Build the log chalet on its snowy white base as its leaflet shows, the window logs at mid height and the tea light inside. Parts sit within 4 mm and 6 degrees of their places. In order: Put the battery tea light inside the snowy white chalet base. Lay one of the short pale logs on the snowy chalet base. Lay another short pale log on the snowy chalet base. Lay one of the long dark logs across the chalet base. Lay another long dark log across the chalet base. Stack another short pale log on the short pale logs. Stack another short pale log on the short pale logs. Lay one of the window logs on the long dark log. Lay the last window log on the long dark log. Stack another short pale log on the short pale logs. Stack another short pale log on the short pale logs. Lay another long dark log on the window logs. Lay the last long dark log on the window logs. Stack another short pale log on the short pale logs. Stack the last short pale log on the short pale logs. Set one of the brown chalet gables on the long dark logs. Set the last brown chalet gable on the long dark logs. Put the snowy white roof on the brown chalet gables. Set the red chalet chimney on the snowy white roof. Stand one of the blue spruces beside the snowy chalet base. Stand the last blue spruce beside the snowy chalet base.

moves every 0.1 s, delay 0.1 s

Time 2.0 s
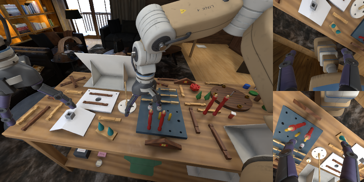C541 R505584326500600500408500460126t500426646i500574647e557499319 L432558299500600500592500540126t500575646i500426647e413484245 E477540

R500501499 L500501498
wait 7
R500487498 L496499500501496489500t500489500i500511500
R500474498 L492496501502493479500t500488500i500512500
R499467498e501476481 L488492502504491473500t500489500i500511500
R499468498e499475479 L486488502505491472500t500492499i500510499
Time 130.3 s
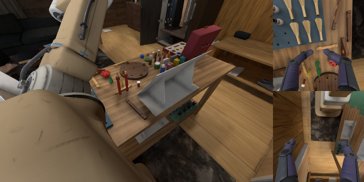C546 R594555244500600500442500582126t500426646i500574647e584481188 L420588387488599498454496589029t500523646i500478646e466503352 E555545

L442533507499507509500
L441534508499507508500
L443533509499506508500
L446533508499506508500
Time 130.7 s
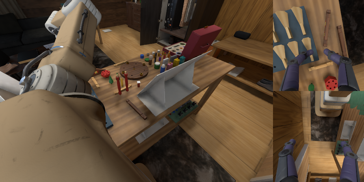C546 R594555244500600500442500582126t500426646i500574647e584481188 L394602391475597497464494593029t500523646i500478646e451517358 E555545

L455529507499505507500
L469522504500504505500
L483514502501502503500
L494507501501501502500
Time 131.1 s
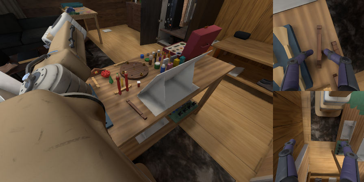C546 R595555244500600500442500582126t500426646i500574647e585481188 L375614394467594496471494595029t500523646i500478646e436530357 E555545

hold
hold
hold
hold
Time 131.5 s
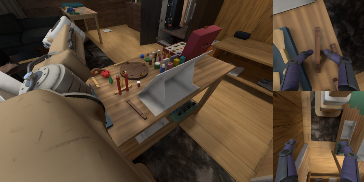C546 R595555244500600500442500582126t500426646i500574647e584481188 L373616394465594497472493596029t500523646i500478646e435532357 E555545

L500507498500501500500
L500514498
L499520499500502500500
L500523499
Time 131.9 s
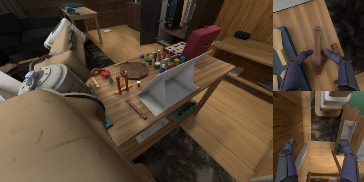C546 R595555244500600500442500582126t500426646i500574647e584481188 L373620394465594497473493596029t500523646i500478646e435533357 E555545

L500520499501501500500
L500513499
L500506499
hold
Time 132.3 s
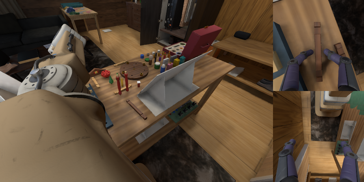C546 R595555244500600500442500582126t500426646i500574647e584481188 L373626394465594498474493596029t500523646i500478646e434538357 E555545

L500501499i500500501
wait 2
Lt500494499i500504500
Lt500494500i500505500
hold
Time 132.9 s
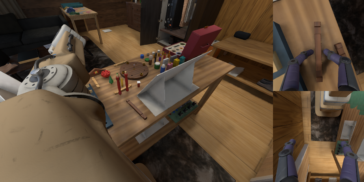C546 R595555244500600500442500582126t500426646i500574647e584481188 L373627394465594498474493596027t500522646i500478647e433538357 E555545

Lt500495500i500505500
Lt500496500i500505500
Lt500499500i500502500
Lt500492497i500511496
Lt500485493i500521490
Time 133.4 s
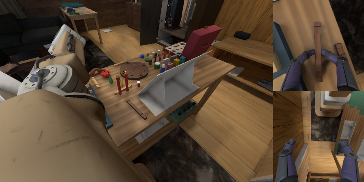C546 R595555244500600500442500582126t500426646i500574647e584481188 L373627394465594498474493596016t500516647i500483647e433538357 E555545

L500500499t500484493i500522490
L501496498t500492496i500512495
L503491498t500495498i500509497
L510483499500499500500
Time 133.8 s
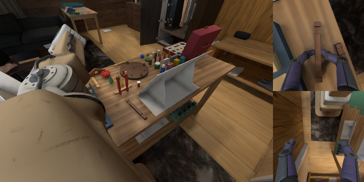C546 R595555244500600500442500582126t500426646i500574647e584481188 L373626394465594498474493596013t500514646i500485646e434538357 E555545

L520474500500498500500t500493497
L533469499499496499500t500492497i500512496
L545466498499495499500t500490496i500514494
L551466498499494499500t500489495i500517492
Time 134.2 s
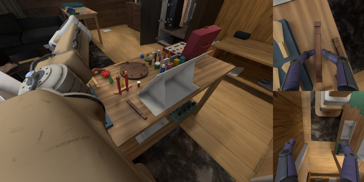C546 R595555244500600500442500582126t500426646i500574647e584481188 L381617395466594497471493596013t500514645i500485646e443530359 E555545

L554467499499494500500t500487494i500519491
L552469498498493500500t500485493i500521490
L554468498498493499500t500483492i500525488
L554467498499494499500i500526487
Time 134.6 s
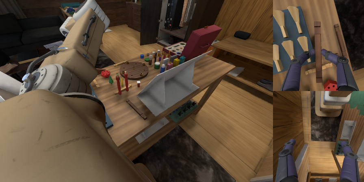C546 R595555244500600500442500582126t500426646i500574647e584481188 L402603395466594494464493593012t500514645i500485646e462518359 E555545

L553468498499494499500t500482492
L554468499498494499500
L554469499498494499500
L553469499498494500500
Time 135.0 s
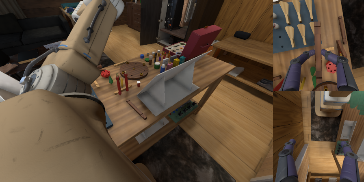C546 R594555244500600500442500582126t500426646i500574647e584481188 L424589395468594490456494589012t500514645i500485646e475507353 E555545

L554468498498494500500
L551469498499494500500
L546472498499495499500t500484493i500525488
L534480498499496499500
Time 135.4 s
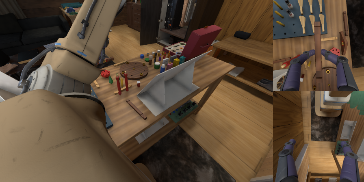C546 R594555244500600500442500582126t500426646i500574647e584481188 L445576395469594486448495585012t500514645i500485646e481498346 E555545

L523487498499497499500
L511494499t500486494i500521491
Lt500492497i500513495
L500501498t500494498i500510497
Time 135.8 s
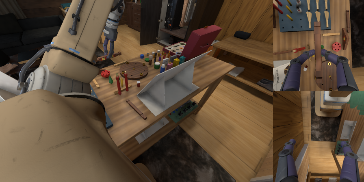C546 R594555244500600500442500582126t500426646i500574647e584481188 L456570395470594484445496583012t500514645i500485646e480495344 E555545

Li500511496
hold
L500500498i500510496
hold
L500500497
hold
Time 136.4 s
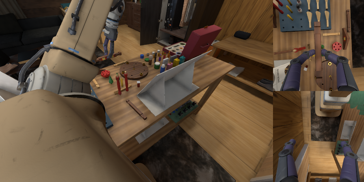C546 R594555244500600500442500582126t500426646i500574647e584481188 L456570395470594484445497583013t500515646i500485646e480495344 E555545

hold
hold
B499500500
B495500500
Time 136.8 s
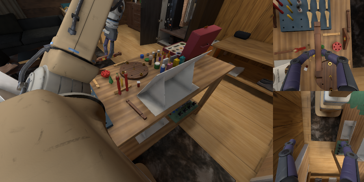C546 R594555244500600500442500582126t500426646i500574647e584481188 L456570395470594484445497583013t500515646i500485646e480495343 E555545

B489499500
B482499500
B475498500
B469498500
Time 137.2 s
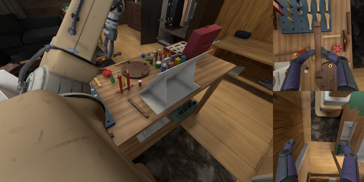C546 R594555244500600500442500582126t500426646i500574647e584481188 L456570394470594484445497583013t500515646i500485646e480494344 E555545

B464498500
B458498500
B452497500
B447497499
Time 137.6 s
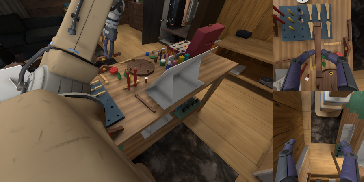C546 R594555244500600500442500582126t500426646i500574647e585481189 L456570395470594484445497583013t500515646i500485646e481494344 E555545

B443496499
B438496500
B433496500
B431496500
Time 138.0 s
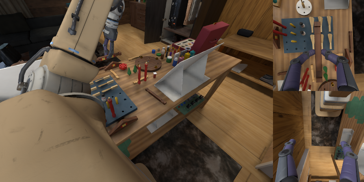C546 R594555244500600500442500582126t500426646i500574647e586481190 L456570395470594484445497583013t500515646i500485646e482494345 E555545

B428495500
B426495500
B424496499
B422496499
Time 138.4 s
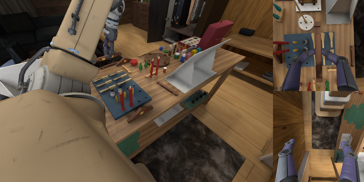C546 R594555244500600500442500582126t500426646i500574647e587481190 L456570395470594484445497583013t500515646i500485646e483494346 E555545

B421495500
B423495500
B421495500
B422495500
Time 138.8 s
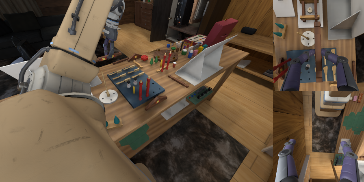C546 R594555244500600500442500582126t500426646i500574647e587481191 L456570395470594484445497583013t500515646i500485646e483495346 E555545

B425495500
B428496499
B430496499
B431496500
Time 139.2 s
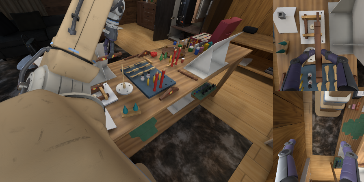C546 R594555244500600500442500582126t500426646i500574647e587481191 L456570395470594484445497583013t500515646i500485646e483495346 E555545

B435496500
B440496500
B445496500
B449497500
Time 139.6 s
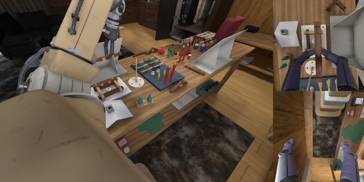C546 R595555244500600500442500582126t500426646i500574647e586481190 L456570395470594484445497583013t500515646i500485646e483495346 E555545

B455497499
B459497499
B465498500
B471498500
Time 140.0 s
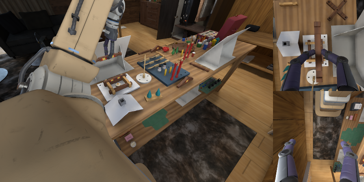C546 R595555244500600500442500582126t500426646i500574647e586481190 L456570395470594484445497583013t500515646i500485646e482495345 E555545

B477499500
B484499500
B490499500
hold
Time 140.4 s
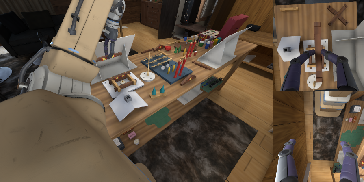C546 R595555244500600500442500582126t500426646i500574647e584481189 L457570395470594484445497583013t500515646i500485646e480495344 E555545

hold
hold
hold
hold
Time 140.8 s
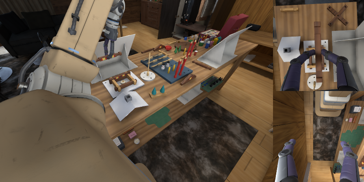C546 R594555244500600500442500582126t500426646i500574647e584481188 L456570395470594484445497583013t500515646i500485646e480495343 E555545

hold
hold
L503507497
L507515497
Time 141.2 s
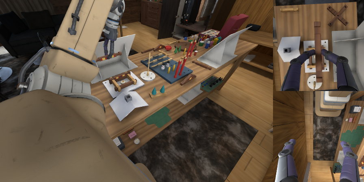C546 R594555244500600500442500582126t500426646i500574647e584481188 L456570395470594484445497583013t500515646i500485646e480494343 E555545

L516527496
L523537497
L529545496
L531548496t500492497i500512495
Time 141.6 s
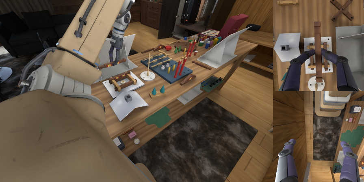C546 R594555244500600500442500582126t500426646i500574647e584481188 L464582394470594484445497583013t500515646i500485646e485499345 E555545

L532549496t500491496i500515494
L531548497t500489496i500517493
L524542497501499500500t500487495i500519492
R499501498 L517536496t500486494i500521490
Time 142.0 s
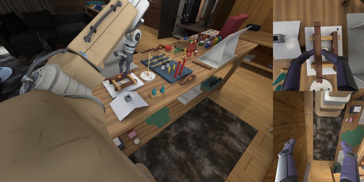C546 R594555244500600500442500582126t500426646i500574647e584481188 L476602393470594484445497583013t500514646i500485646e492511348 E555545

L508525496t500485493i500522489
L502515497t500486494i500522490
L499506497i500521490
Lt500491496i500515494
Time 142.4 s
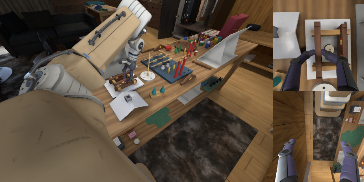C546 R594555244500600500442500582126t500426646i500574647e583481188 L479611392470594484444496583012t500514646i500485646e494518349 E555545

L499500499t500495498i500509497
hold
Lt500494498
Li500510496
hold
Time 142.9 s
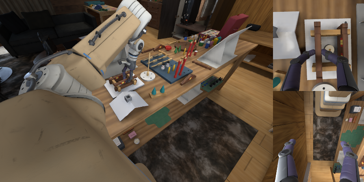C546 R594555244500600500442500582126t500426646i500574647e584481188 L479612393470594484444496583013t500515646i500485646e494518349 E555545

hold
hold
hold
L500502498499500500500
L499504498
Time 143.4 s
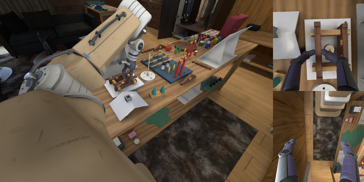C546 R594555244500600500442500582126t500426646i500574647e584481188 L479612393470594484444496583013t500515646i500485646e494518349 E555545

L499505498
L499506499
L500506499
L500506498
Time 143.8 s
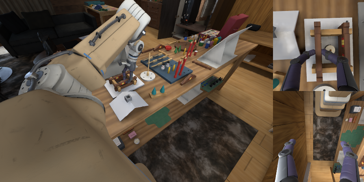C546 R594555244500600500442500582126t500426646i500574647e584481188 L479614393470594483444497583013t500515646i500485646e494520350 E555545

L500505498
L500505498
hold
hold
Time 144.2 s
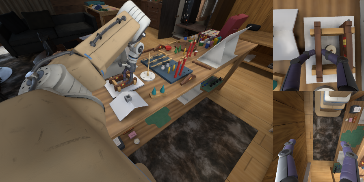C546 R594555244500600500442500582126t500426646i500574647e584481188 L479616392470594483444497583013t500515646i500485646e494521350 E555545

L499500499
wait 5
L499500498
hold
hold
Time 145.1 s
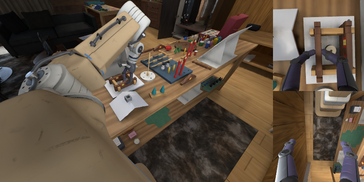C546 R594555244500600500442500582126t500426646i500574647e584481188 L479616392470594483444497583013t500515646i500485646e494521350 E555545

hold
Lt500496498i500505498
Lt500499500i500501500
Lt500502500i500498500
Lt500504500i500496500
Lt500507500i500494500
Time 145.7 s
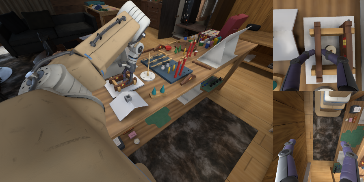C546 R594555244500600500442500582126t500426646i500574647e584481188 L479616392470594483444497583016t500516646i500484646e494521350 E555545

Lt500507500i500494500
Lt500504500i500496500
hold
L499498498
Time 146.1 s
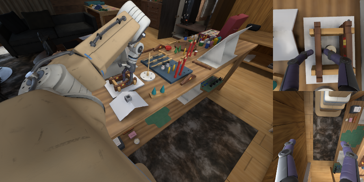C546 R594555244500600500442500582126t500426646i500574647e584481188 L479616392470594483444497583029t500523646i500478646e494521350 E555545

L499493498500501499500
L496485494499503498500
L490477485497507496500
L482475473495513493500
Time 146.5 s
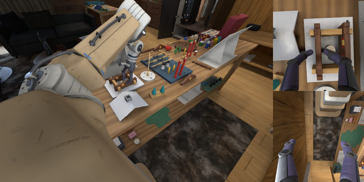C546 R594555244500600500442500582126t500426646i500574647e584481188 L478613392471594483445498584029t500523646i500477646e494519349 E555545

L472480459492520490500
L465488450491526487500
L461495445491529485500
L460500444491530484500
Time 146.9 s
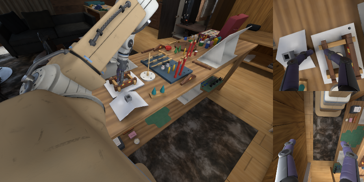C546 R594555244500600500442500582126t500426646i500574647e583481188 L468605377479596481470512595029t500523646i500477646e498508343 E555545

L460501443492530484500
L460501443493530484500e484496509
L459501442494531483500
L460501443496530483500
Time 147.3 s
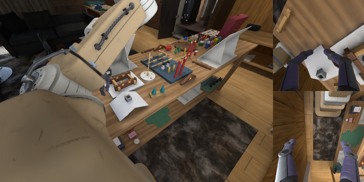C546 R594555244500600500442500582126t500426646i500574647e584481188 L453604354493597478516523596029t500523646i500477646e496507344 E555545

L459501442497531483500
L461503444498530483500
L461508445499530483500
L464515449500527484500
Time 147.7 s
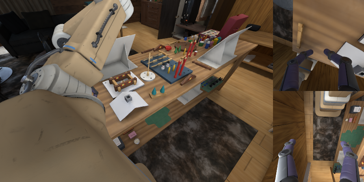C546 R594555244500600500442500582126t500426646i500574647e584481188 L437605332507596475558517579029t500523646i500477646e478509353 E555545

L470524457500523486500
L478526467500518490500
L487522480500511494500
L494514490501505497500
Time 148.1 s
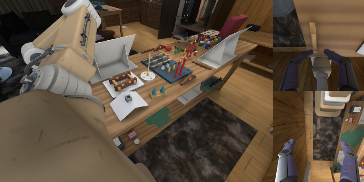C546 R595555244500600500442500582126t500426646i500574647e584481188 L426613314517594471583502556029t500523646i500477646e451518358 E555545

hold
L499502498500501500500
hold
hold
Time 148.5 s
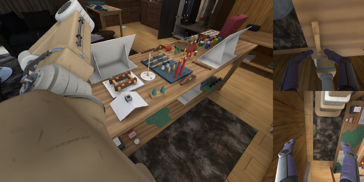C546 R595555244500600500442500582126t500426646i500574647e584481189 L424616312519594471585499552029t500523646i500477646e446521358 E555545

hold
L499507499500498501500
L498513499500496501500
L497520499501496501500
L498523499501497501500
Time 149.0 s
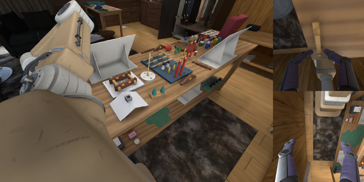C546 R595555244500600500442500582126t500426646i500574647e584481189 L423619312519594471584500554029t500523646i500477646e444522358 E555545

L499520499
L499513499
L500507499
hold
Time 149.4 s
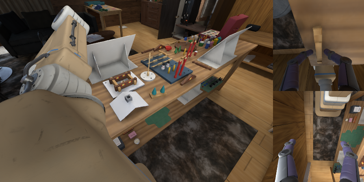C546 R595555244500600500442500582126t500426646i500574647e584481188 L423626312519594472583500557029t500523646i500477646e440525358 E555545

hold
hold
Lt500495500i500510500
hold
Lt500495500i500504500
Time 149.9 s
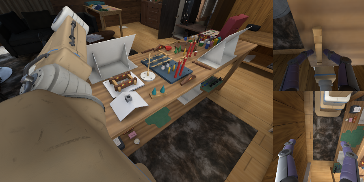C546 R595555244500600500442500582126t500426646i500574647e584481189 L423627312519594472583500556024t500521646i500481646e440525358 E555545

Lt500495500i500504500
Lt500497500i500500501
Lt500492497i500513495
Lt500484493i500525488
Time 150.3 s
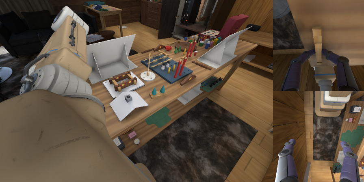C546 R595555244500600500442500582126t500426646i500574647e584481189 L423627312519594472583500556016t500517646i500484647e440525358 E555545

Lt500482491i500529485
L500499499t500484493i500525488
L500494500
L503489506i500523489
